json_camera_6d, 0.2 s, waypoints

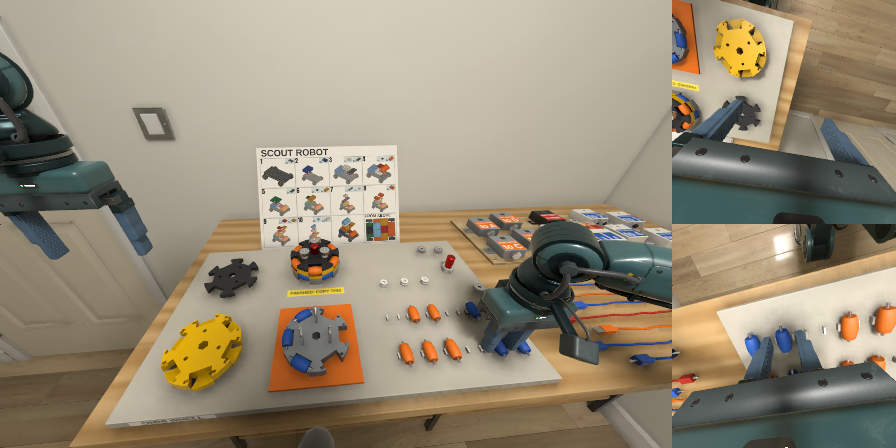R 290 210 397, 0 84 54, -100 5 -7, 32. L -347 34 329, 0 85 53, -100 4 -6, 110. Base. Head -4 32. Camera 426, 0 -85 -53
{"right": {"position": [0.290, 0.210, 0.397], "rotation": [0.081, 0.535, -0.841, -0.997, 0.045, -0.067], "gripper": 0.032}, "left": {"position": [-0.347, 0.034, 0.329], "rotation": [0.070, 0.531, -0.844, -0.998, 0.038, -0.059], "gripper": 0.110}, "base": [0.000, 0.000, 0.000], "head": [-0.069, 0.561]}

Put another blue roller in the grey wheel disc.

{"right": {"position": [0.290, 0.210, 0.397], "rotation": [0.080, 0.536, -0.841, -0.997, 0.045, -0.067], "gripper": 0.010}, "left": {"position": [-0.347, 0.034, 0.329], "rotation": [0.070, 0.531, -0.844, -0.998, 0.038, -0.059], "gripper": 0.110}, "base": [0.000, 0.000, 0.000], "head": [-0.067, 0.564]}
